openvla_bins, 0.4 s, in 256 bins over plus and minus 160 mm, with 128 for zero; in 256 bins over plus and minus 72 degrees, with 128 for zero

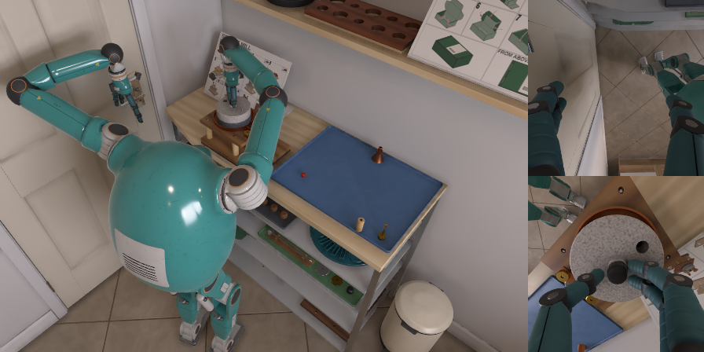R -123 -300 1636, 0 68 73, -18 -72 67, 30, tips 0 -24 146, 12 23 147, -12 23 147. L -509 -249 1556, 1 69 72, 70 52 -50, 126, tips 0 75 145, 12 -74 147, -12 -74 147. Base. Camera 1198, 0 -69 -73

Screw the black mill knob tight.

127 128 128 128 128 128 9 128 133 128 128 120 128 128 123 128 128 128 128 128 128 128 255 128 128 128 128 128 128 128 128 128 128 128 128
